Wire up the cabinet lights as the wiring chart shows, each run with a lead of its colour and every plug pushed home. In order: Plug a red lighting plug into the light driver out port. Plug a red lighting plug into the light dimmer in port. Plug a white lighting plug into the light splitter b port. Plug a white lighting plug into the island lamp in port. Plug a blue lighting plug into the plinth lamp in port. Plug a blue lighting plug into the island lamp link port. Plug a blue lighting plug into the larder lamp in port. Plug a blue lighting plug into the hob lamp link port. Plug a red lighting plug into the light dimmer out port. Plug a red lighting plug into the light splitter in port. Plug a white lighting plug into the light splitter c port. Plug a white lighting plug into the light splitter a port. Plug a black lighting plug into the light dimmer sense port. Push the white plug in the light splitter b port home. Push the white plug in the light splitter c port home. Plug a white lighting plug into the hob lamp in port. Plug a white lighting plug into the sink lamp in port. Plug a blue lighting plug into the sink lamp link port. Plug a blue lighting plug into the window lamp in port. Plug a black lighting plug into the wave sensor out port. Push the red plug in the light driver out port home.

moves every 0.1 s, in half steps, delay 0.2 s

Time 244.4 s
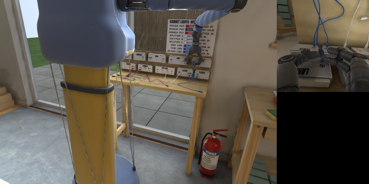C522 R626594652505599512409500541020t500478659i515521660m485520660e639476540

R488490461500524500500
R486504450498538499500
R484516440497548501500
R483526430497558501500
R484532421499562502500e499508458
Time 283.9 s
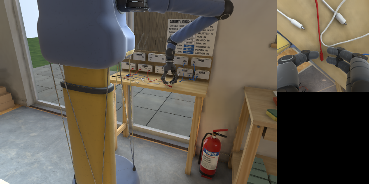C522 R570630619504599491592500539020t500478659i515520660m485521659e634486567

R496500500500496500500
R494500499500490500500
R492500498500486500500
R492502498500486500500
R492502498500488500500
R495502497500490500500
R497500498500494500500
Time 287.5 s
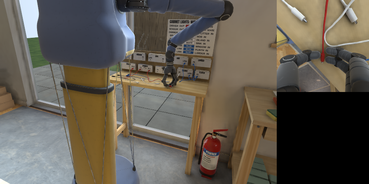C522 R570634616505599491587500550012t500482659i515516660m485517660e634488567

Rt500503500i500495500m500495500
Rt500504500i500495500m500495500
Rt500499500i500495500m500498500
R496502500t500500499i500499500m500499499
Rt500503498i500497498m500496498
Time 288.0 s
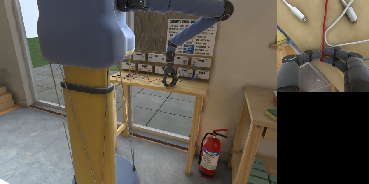C522 R570634615505599491587500550004t500485659i515510661m485512661e634488566

Rt500505498
R498502499
hold
hold
Rt500504498
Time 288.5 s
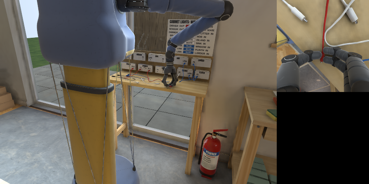C522 R570634615505599491587500550002t500485659i515510660m485511660e634488566

R498504499m500496498
hold
R498502499t500505497i500496498
hold
Rt500506497m500495497
hold
Rt500507496i500495497m500494497
hold
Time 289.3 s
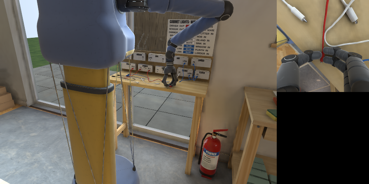C522 R570634615505599491587500550002t500486658i515509659m485511660e634488566

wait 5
R498494499t500509495i500494497m500492496
R498486499t500511494i500492496m500491495
R496474502m500490495
R494466506500502500500t500512493i500491496
R492470509500512500500i500491495m500489494
R490478513498526499500t500513492
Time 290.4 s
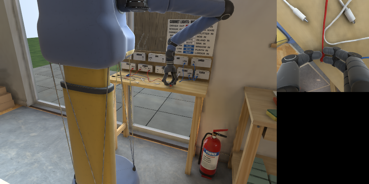C522 R570630616505599491587500550002t500486659i515509659m485511660e635486565

R490482517498540499500
R491480520500550500500t500514491i500490494m500488493e498492503
R487480522500556500500e500490504
R484482528501560498500
R483482529498562499500
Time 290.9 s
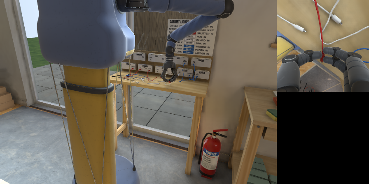C522 R568623621501599490599500514001t500486659i515509660m485512660e634483567

R484482530498562499500
R484484530500562500500
R483486529500562500500e499500502
R484488530501562498500e500496504
R483490532501562498500
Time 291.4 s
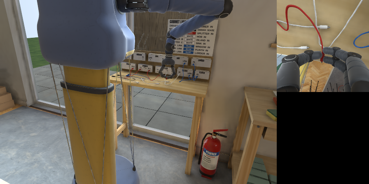C522 R564619628496599490593500462001t500486659i515509660m485512660e634484569

R482492531500562500500
R483490532500562500500
R482494531500562500500
R481496533501562498500e498504508
R481498533501562498500e497504510
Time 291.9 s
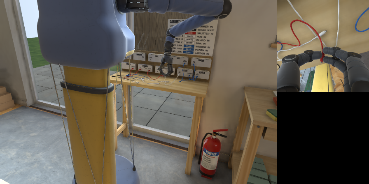C522 R560617637492599494557500418001t500486659i515509660m485512660e633486571

R482498531500562500500e495510509
R483500532500562500500e495514509
R482500534503562499500e494514510
R481502533501562498500e493514517
R481500533501562498500e492514518
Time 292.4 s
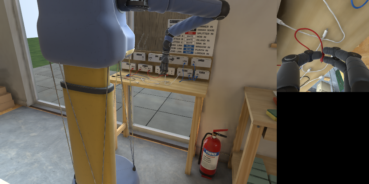C522 R556616647490599500496500400001t500486659i515509660m485512660e631488575

R481500533500562500500e493514517
R481504533502562501500e491510520
R481504533503562499500e490512522
R481504533501562498500
R481506533500562500500
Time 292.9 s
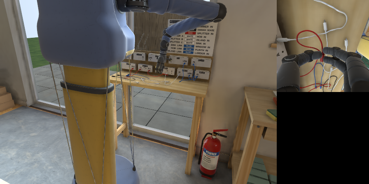C522 R552617656491599506447500415001t500486659i515509660m485512660e629491581

R481508533500562500500
R481508533500562500500
R482510531501562498500e481512535
R482508534501562498500
R482508534501562498500
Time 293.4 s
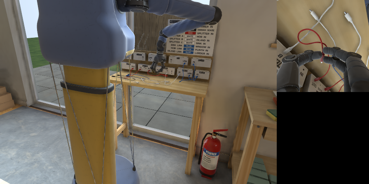C522 R547619666496599510407500464001t500486659i515509660m485512660e624496589

R486508531500558500500
R491508527500552500500
R492508525500544500500
R495508527501534498500
R501510533499526497500
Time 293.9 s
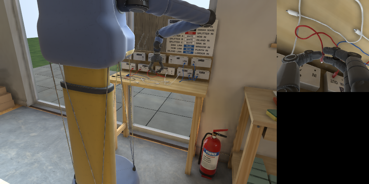C522 R544621674501599510401500513001t500486659i515508660m485512660e619501598

R505514538498522499500e481506528
R506512534500516500500t500513492m500488494e489500519
R506508522503510499500t500510494i500492496m500490495
R506504510501506498500
R501502505500504500500
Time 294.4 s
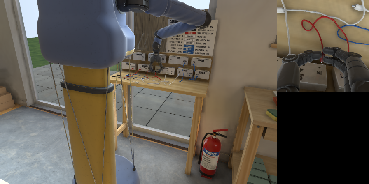C522 R546623682503600509405500531001t500486659i515508660m485512660e616502603

R500500504t500511494
R499502502500502500500
hold
hold
hold
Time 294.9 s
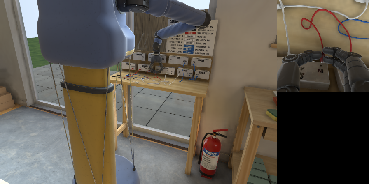C522 R547624684503600509406500534001t500487659i515509660m485512661e615503604

hold
hold
R499498502501502498500t500512493i500491495m500489494
R500496507501504498500m500488494
R501498510500504500500
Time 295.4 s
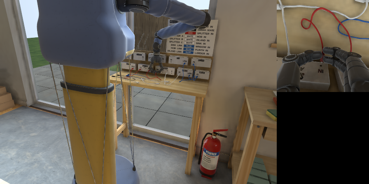C522 R547624684503600509406500534001t500487659i515509660m485512661e615503604

R501500510
R502500508
R502498508
R502500508
R501500510t500513492i500490494
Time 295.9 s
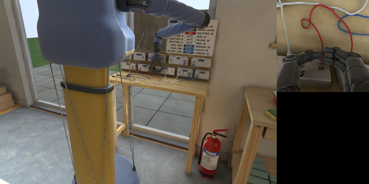C522 R548623686504600509407500536001t500487659i515508660m485512661e615502605

R501500510t500514490i500489493m500486492
R502500513503502499500t500516489i500487492m500485491
R504500514t500517489m500484491
R505498515
R504498514i500487492
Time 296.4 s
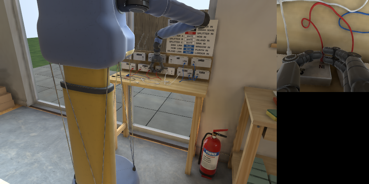C522 R549623688504599510407500536001t500487659i515508660m485512661e614503605

R504498516
R498500499
hold
hold
R497500501
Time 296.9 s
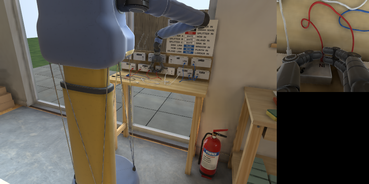C522 R549623688504599510407500537001t500487659i515508660m485512661e614503605

hold
hold
R498500499
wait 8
Rt500510493i500494495m500491494
Rt500499497i500505498m500502497
Rt500491500i500512500m500509499
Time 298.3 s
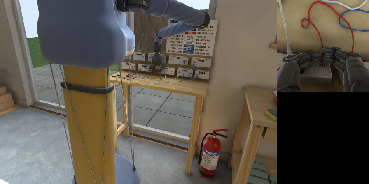C522 R549623688504599510407500536001t500487659i515508660m485512661e614503605

Rt500489501i500513500m500510499
Rt500490501m500509500
Rt500496500m500504500
Rt500500499i500501500
hold
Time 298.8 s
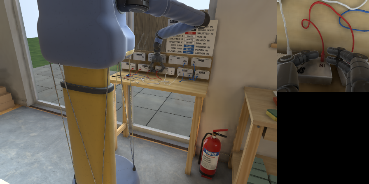C522 R549623688504599510407500536023t500477658i515522660m485522660e614503605

R497500498t500501500
R495496497
R493486491
R492476486
R492474474498506499500
R488478461498516499500e511484490
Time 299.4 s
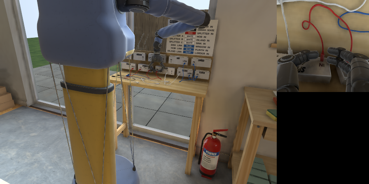C522 R548621687504599510407500536022t500477659i515522660m485522660e615502604

R487490444500528500500e513468489
R484500428500536500500e513474487
R484506414498544499500e512474488
R481510403497550501500e509478489
R479508402497552501500e511486486
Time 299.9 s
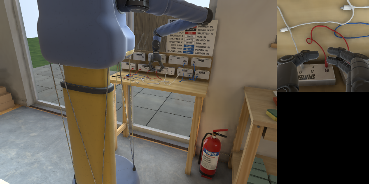C522 R545618670507599509420500560022t500477659i515522660m485522660e618496601

R480508400498554499500e507484492
R480510400498552499500e507488492
R479512402498552499500e507504488
R481512405497552501500e507518481
R484516416497548501500e502504492
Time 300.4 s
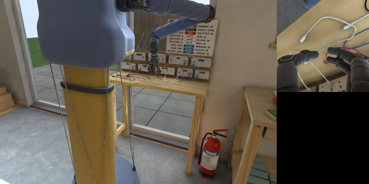C522 R540621644510599505458500591022t500477659i515522660m485522660e620493598

R490524438497540501500e500488504
R497528461498534499500e497498505
R503528483498524499500e499512497
R504526493498516499500
R501518498500510500500
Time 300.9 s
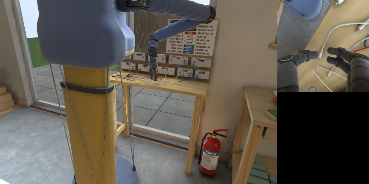C522 R539627630511599501492500600022t500477659i515522660m485522660e620495598

R498510499500506500500
hold
hold
hold
R498504499500502500500
R498510499502504501500
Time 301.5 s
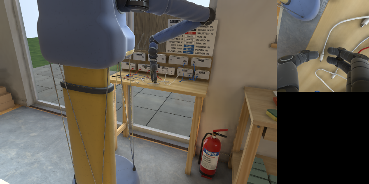C522 R539629630511599500497501600022t500477659i515522660m485522660e620496597

R500512500
R503510499
R504510500
R505510499
R504508498
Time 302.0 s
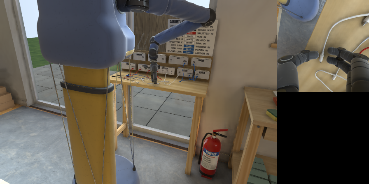C522 R540632630510599500499500600022t500477659i515522660m485522660e621498596

R504508498
R503508499
R503506499
R503506499
R503506499
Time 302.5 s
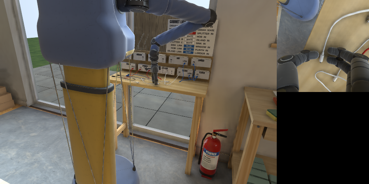C522 R542634630510599500499500600022t500477659i515522660m485522660e622499594

R503506499
R503506499i500500501
R496500500
R496498500i500501502
Ri500501502
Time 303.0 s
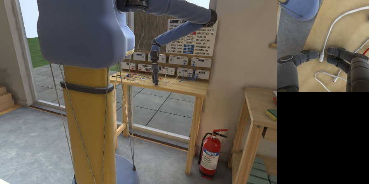C522 R542634630510599500499500600022t500477659i515521659m485522660e622499593

Ri500501502
Ri500502502
hold
Rt500505500i500495500m500496500
R501502498
R503502499i500495500m500496500
Rt500503500i500495500m500496500
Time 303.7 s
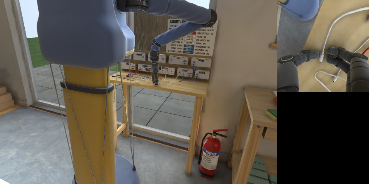C522 R543634630510599500499500600014t500481659i515517660m485519660e622499593

Rt500503500i500495500m500496500
Rt500503500m500496500
Rt500504500i500495500m500495500
Rt500499500i500495500
R498502499i500501500m500496500
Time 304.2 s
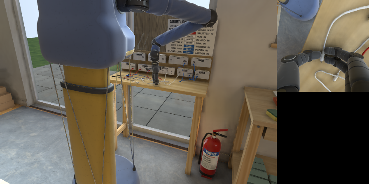C522 R543634630510599500499500600005t500485659i515511660m485513660e622499593

Rt500502498i500499499m500499499
Rt500505498i500498499m500499499
hold
hold
hold
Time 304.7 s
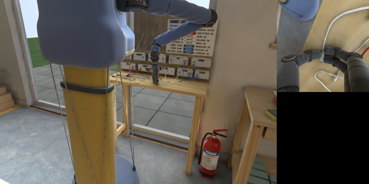C522 R543634630510599500499500600004t500485658i515511660m485512660e622499593

hold
Rm500498499
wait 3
Ri500498499
Rt500500499i500501500m500501500
Rt500497500i500504500m500503500
Rt500496500i500506500m500504500
Ri500506501m500504501
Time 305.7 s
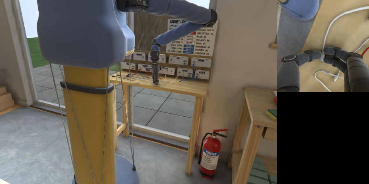C522 R543634630510599500499500600007t500484658i515512660m485514660e622499593

Ri500506501
hold
Ri500504501
hold
hold
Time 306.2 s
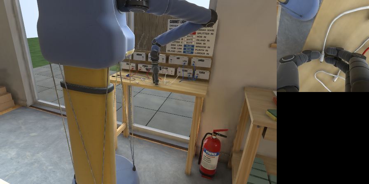C522 R543634630510599500499500600014t500481658i515518659m485517660e622499593

hold
R496502500
Ri500502502
R494502499i500501502
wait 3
Rt500505501i500496501m500495500
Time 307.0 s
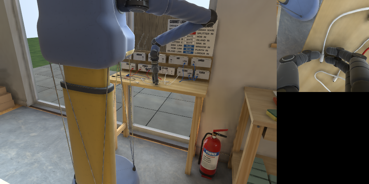C522 R542634630510599500499500600014t500481658i515518660m485517660e622499593

Rt500505500i500495500
Rm500494499
Rt500504500i500495500m500494500
Rt500499500i500496501m500499500
Ri500496501
Ri500495500m500501499
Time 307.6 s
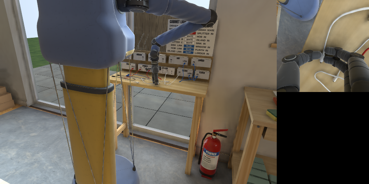C522 R542634630510599500499500600004t500486659i515512660m485512661e622499593

Ri500495500
Ri500495500
Ri500495500
Rt500503499i500499499m500498499
Rt500504498i500499499m500497499
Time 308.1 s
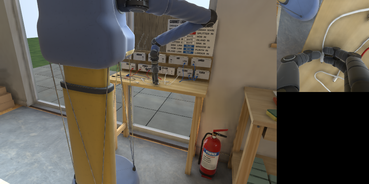C522 R542634630510599500499500600004t500484659i515508660m485513660e622499593

hold
Rt500504498i500498499m500497499
hold
hold
hold
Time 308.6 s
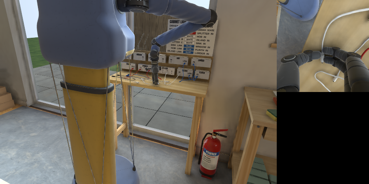C522 R542634630510599500499500600003t500485658i515508660m485513660e622499593

hold
R498494499
R498484499
R498470499m500497499
R497458501t500504498
R495446504500496500500i500497498m500496498
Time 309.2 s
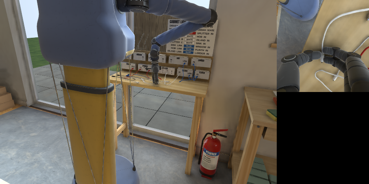C522 R543631630510599500499500600002t500485658i515508660m485512660e622497593

R494436510500490500500t500505498i500496498e505452503
R492422518500484500500m500495498e498442511
R490410524498478499500t500506497e499434513
R490400529498472499500i500495497m500494497e501428510
R493396528501470498500t500507496i500494497e501428503
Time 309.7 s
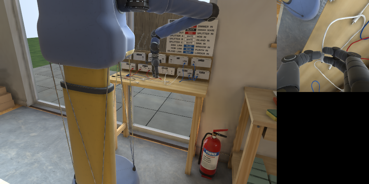C522 R541612634510600502487499599002t500486659i515508660m485512660e623484594

R495392525501470498500m500493497e503424495
R499392518498470499500t500508496e502424489
R500392516498472499500e507424481
R503392511498470499500t500509495i500493496m500492496e511428469
R506390510500470500500e508428463
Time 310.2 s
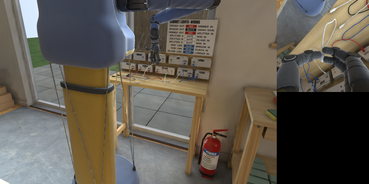C522 R541583640509599505461499592002t500486659i515508660m485512661e624465593

R508392507500472500500t500510494i500492495m500491495e509432457
R509390505498472499500e510434455
R509390505498470499500e505434456
R509392505498470499500t500511493i500491494m500490494e503436455
R510392506500472500500e503444451
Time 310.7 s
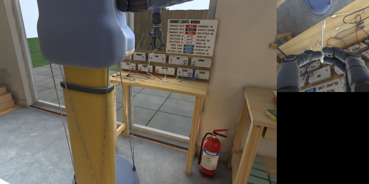C522 R543553642508599508437498578001t500486659i515508660m485512661e626446582

R509390505500472500500e502444450
R509390505500472500500t500513492i500490494m500489493e496436451
R509394505498472499500e492432454
R508396507498472499500e489426452
R506408506498476499500t500514491i500489493m500488493e483420450
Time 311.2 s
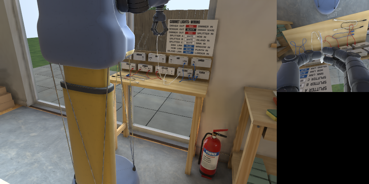C522 R546526643505599511421498561001t500486659i515507660m485512661e625429569

R505422503500480500500e477418449
R503442502500484500500t500513492i500489494e477430456
R502458501500490500500t500511494i500492496m500490495e481446466
R500480500e488470481
R498494499500498500500t500512492i500491494m500489494
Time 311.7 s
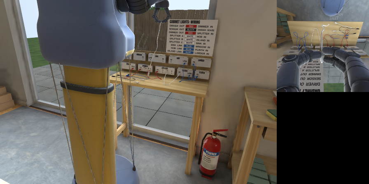C522 R548506644504599512410498544001t500486659i515507660m485512661e620410558

Rt500514491i500489493m500487493
Rt500511493i500491495m500490495
hold
hold
hold
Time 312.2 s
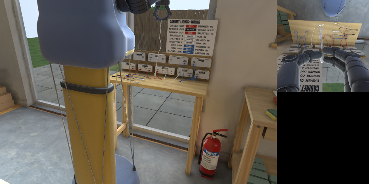C522 R548504645503599511410498543001t500486659i515507660m485512661e619409557

hold
hold
hold
hold
hold
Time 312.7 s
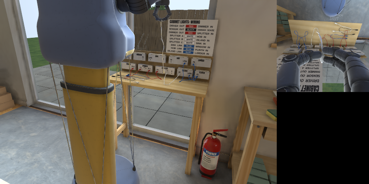C522 R548504645503599512410498543001t500486659i515507660m485512661e619409557

hold
hold
hold
hold
hold
